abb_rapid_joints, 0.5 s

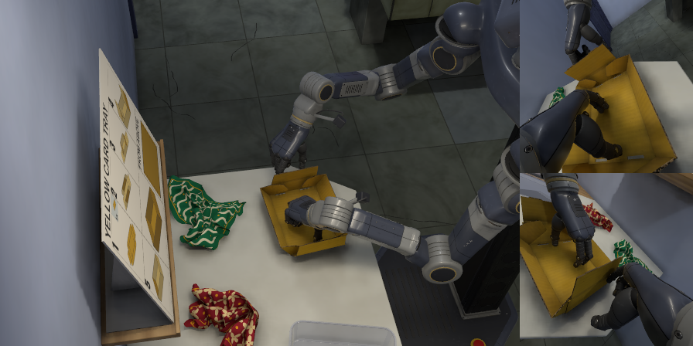R joints 52 37 -65 101 51 -73 -8, 491 -123 47, -1 17 -99, 81 58 9, 49, tips 15 3 125, 14 90 125, 6 44 74, -10 40 66, -22 39 60. L joints -5 26 -8 90 34 -91 -47, 478 28 15, 1 -1 -100, -37 93 -1, 72, tips 15 0 124, 22 -88 125, 6 -86 125, -10 -41 65, -22 -39 59. Torso joints 530. Base. Camera 765 977 1484, -11 -61 -79, -99 16 1
T_ROB_R: MoveAbsJ [52.2,36.8,-65.5,101.0,51.1,-73.1,-7.9], vmax, fine, tool0;
T_ROB_R: g_MoveTo 48.6;
T_ROB_R: Set_thumb [14.9,3.0,124.7];
T_ROB_R: Set_index [14.3,89.7,125.3];
T_ROB_R: Set_middle [6.3,43.5,74.3];
T_ROB_R: Set_ring [-9.8,40.0,66.3];
T_ROB_R: Set_little [-21.6,39.2,60.1];
T_ROB_L: MoveAbsJ [-4.5,26.1,-8.2,90.1,33.6,-91.2,-47.3], vmax, fine, tool0;
T_ROB_L: g_MoveTo 72.2;
T_ROB_L: Set_thumb [14.7,0.4,124.0];
T_ROB_L: Set_index [22.3,-87.8,125.1];
T_ROB_L: Set_middle [5.7,-85.9,124.6];
T_ROB_L: Set_ring [-9.8,-40.5,65.2];
T_ROB_L: Set_little [-21.6,-39.4,59.0];
Set_torso [530.1];
Set_base [0.0,0.0,0.0];

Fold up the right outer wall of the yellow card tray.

T_ROB_R: MoveAbsJ [52.7,42.0,-62.6,101.6,56.4,-76.6,-7.2], vmax, fine, tool0;
T_ROB_R: g_MoveTo 49.4;
T_ROB_R: Set_thumb [14.9,2.9,124.6];
T_ROB_R: Set_index [15.9,91.2,125.2];
T_ROB_R: Set_middle [6.3,43.4,75.0];
T_ROB_R: Set_ring [-10.6,40.0,65.8];
T_ROB_R: Set_little [-21.5,39.2,60.1];
T_ROB_L: MoveAbsJ [-4.3,24.6,-8.1,88.7,34.1,-89.6,-49.0], vmax, fine, tool0;
T_ROB_L: g_MoveTo 70.4;
T_ROB_L: Set_thumb [15.0,-4.8,124.0];
T_ROB_L: Set_index [23.3,-89.6,125.2];
T_ROB_L: Set_middle [6.0,-90.0,125.6];
T_ROB_L: Set_ring [-9.8,-40.5,65.3];
T_ROB_L: Set_little [-21.4,-39.5,59.1];
Set_torso [529.1];
Set_base [-0.1,0.0,0.0];
